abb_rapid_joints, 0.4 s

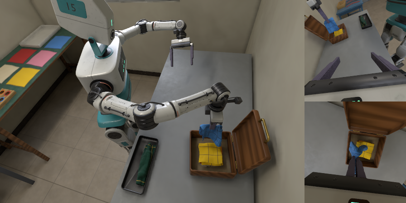R joints 110 39 -116 63 109 -86 29, 578 -341 232, 0 0 -100, -17 -99 0, 3. L joints 69 52 -65 83 124 -80 -87, 493 162 228, -10 -76 -64, -94 29 -20, 126. Torso joints 402. Base. Camera 380 -800 1052, -9 63 -77, 99 -3 -15
T_ROB_R: MoveAbsJ [109.9,39.2,-115.5,63.1,109.2,-86.3,29.4], vmax, fine, tool0;
T_ROB_R: g_MoveTo 3.5;
T_ROB_L: MoveAbsJ [69.5,52.4,-64.8,83.0,123.6,-79.9,-86.9], vmax, fine, tool0;
T_ROB_L: g_MoveTo 126.5;
Set_torso [402.0];
Set_base [0.0,0.0,0.0];

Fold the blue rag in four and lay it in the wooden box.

T_ROB_R: MoveAbsJ [110.7,41.5,-117.8,60.6,109.8,-86.1,24.3], vmax, fine, tool0;
T_ROB_R: g_MoveTo 0.0;
T_ROB_L: MoveAbsJ [69.6,52.3,-64.7,83.0,123.6,-80.0,-86.7], vmax, fine, tool0;
Set_torso [401.0];
